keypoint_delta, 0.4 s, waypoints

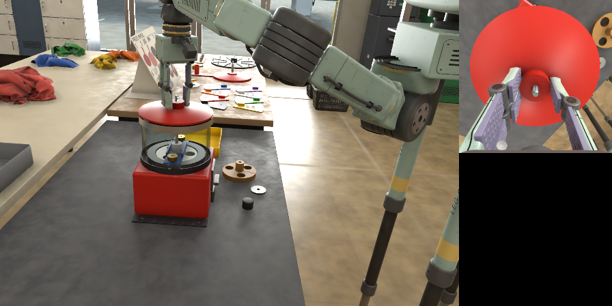R -111 271 881, 0 100 0, 87 0 50, 36. Base. Camera 554, 2 42 91, 100 -6 0

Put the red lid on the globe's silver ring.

R500503500508500505492500495 B500500500
